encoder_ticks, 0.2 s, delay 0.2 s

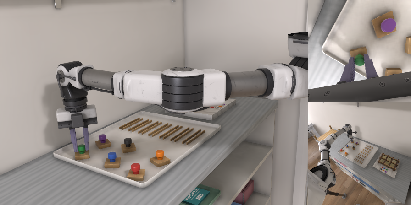R joints -56 93 90 66 87 91 35, 832 244 38, 0 0 -100, -72 -70 0, 22. Torso joints 607. Base. Camera 168 886 435, 50 -81 -29, -86 -51 -6
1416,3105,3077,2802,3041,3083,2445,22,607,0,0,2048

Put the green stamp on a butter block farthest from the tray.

1424,3145,3053,2850,3008,3124,2362,13,607,0,0,2048
